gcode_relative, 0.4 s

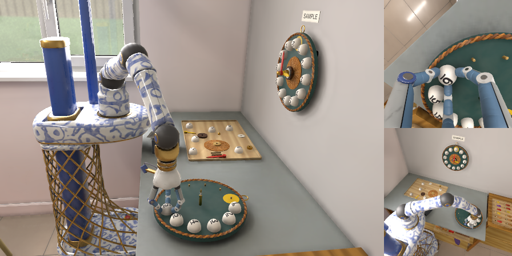R 286 -529 51, 0 0 -100, 91 41 0, 33, tips 0 -26 145, 21 12 146, -21 12 146. Base. Camera 259 -1326 660, 11 92 -38, 99 -11 3

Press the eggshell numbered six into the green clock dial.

G91 G1 X7.2 Y26.7 Z39.4 A0.0 B0.0 C0.0 S47.7
M100 (thumb) 0.0 -7.4 0.6
M100 (index) 7.9 4.5 0.4
M100 (middle) -8.5 4.5 0.4
